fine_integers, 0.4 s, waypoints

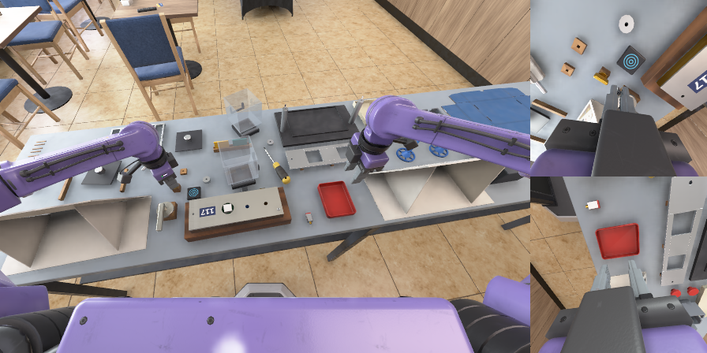R 450 -253 184, 1 0 -100, 98 18 1, 34. L 469 303 96, 0 0 -100, -81 -58 0, 8. Base. Head 0 57. Camera 120 0 681, 54 0 -84, 0 -100 0
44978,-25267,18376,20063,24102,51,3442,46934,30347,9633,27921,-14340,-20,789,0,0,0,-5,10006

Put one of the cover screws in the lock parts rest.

44953,-25276,18360,20066,24105,48,3442,55491,37352,6988,23631,-20741,52,14,-4,-4,4,-3,9993
